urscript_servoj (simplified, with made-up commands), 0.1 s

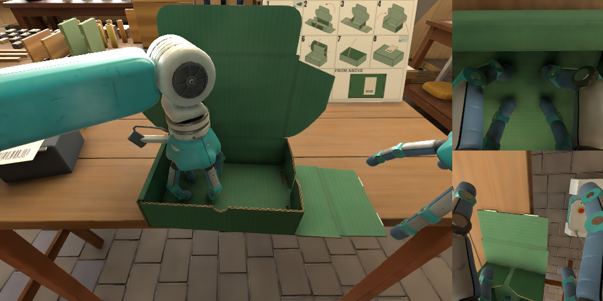R joints 50 66 -80 133 45 -74 -47, 338 -267 94, 26 -2 -97, -64 75 -18, 126, tips 0 -72 124, 72 0 123, 0 72 123, -72 0 123. L joints 45 13 -57 79 46 -89 -77, 420 48 16, 0 -3 -100, 75 66 -2, 44, tips 0 29 123, 29 0 123, 0 -29 123, -29 0 123. Torso joints 534. Base. Head 0 42. Camera 158 0 335, 74 0 -67, 0 -100 0
right: servoj([0.8807, 1.1604, -1.3893, 2.3183, 0.7861, -1.2914, -0.8218])
right: rq_move(0)
right: set_thumb([0.000, -0.072, 0.124])
right: set_index([0.072, 0.000, 0.123])
right: set_middle([0.000, 0.072, 0.123])
right: set_ring([-0.072, 0.000, 0.123])
left: servoj([0.7891, 0.2335, -0.9930, 1.3710, 0.7953, -1.5590, -1.3526])
left: rq_move(166)
left: set_thumb([0.000, 0.029, 0.123])
left: set_index([0.029, 0.000, 0.123])
left: set_middle([0.000, -0.029, 0.123])
left: set_ring([-0.029, 0.000, 0.123])
set_torso([0.534])
set_base([0.000, 0.000, 0.0000])
set_head([-0.0004, 0.7313])

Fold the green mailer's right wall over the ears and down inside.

right: servoj([0.8682, 1.1523, -1.3938, 2.3266, 0.7440, -1.2977, -0.8021])
right: set_thumb([0.000, -0.068, 0.123])
right: set_index([0.068, 0.000, 0.123])
right: set_middle([0.000, 0.068, 0.123])
right: set_ring([-0.068, 0.000, 0.123])
left: servoj([0.7713, 0.2368, -0.9958, 1.3596, 0.7955, -1.5317, -1.3630])
left: rq_move(160)
left: set_thumb([0.000, 0.031, 0.124])
left: set_index([0.042, 0.000, 0.127])
left: set_middle([0.000, -0.029, 0.124])
set_base([0.000, 0.000, 0.0001])
